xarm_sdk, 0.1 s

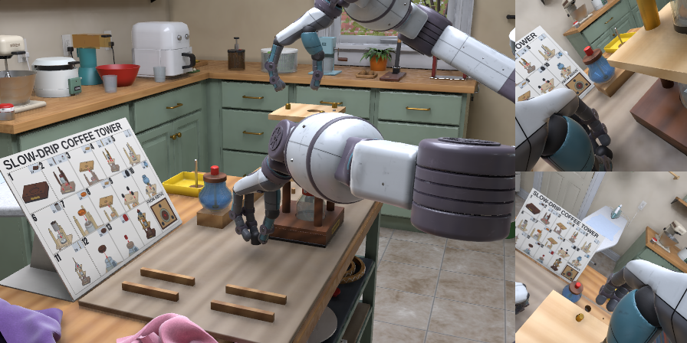R 706 141 365, -6 -1 -100, 99 13 -6, 63, tips 22 16 153, 34 100 155, 9 100 154. L 706 341 65, 1 0 -100, -97 23 -1, 14, tips 22 -39 153, 33 -74 154, 9 -73 155. Base. Camera 158 1355 559, 45 -84 -30, -88 -47 0
right.set_servo_cartesian([706.5, 141.3, 364.8, -176.5, -0.2, 97.5])
right.set_gripper_position(452)
right.move_thumb(21.7, 16.3, 153.1)
right.move_index(34.0, 99.9, 154.6)
right.move_middle(9.0, 100.1, 154.4)
left.set_servo_cartesian([705.9, 340.9, 65.2, -179.2, 0.0, -103.2])
left.set_gripper_position(101)
left.move_thumb(21.6, -39.0, 153.4)
left.move_index(33.4, -74.1, 154.2)
left.move_middle(8.6, -73.1, 154.8)
base.move(0.0, 0.0, 0.0)

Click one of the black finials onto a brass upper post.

right.set_servo_cartesian([714.4, 88.7, 365.8, -177.0, -0.3, 100.0])
right.set_gripper_position(321)
right.move_thumb(21.7, 26.3, 153.1)
right.move_index(34.0, 88.9, 154.6)
right.move_middle(9.0, 89.1, 154.4)
left.set_servo_cartesian([696.5, 339.3, 111.2, -179.2, 0.0, -102.2])
left.set_gripper_position(0)
left.move_thumb(22.1, -46.4, 152.0)
left.move_index(33.6, -72.7, 154.1)
left.move_middle(8.3, -68.7, 153.0)
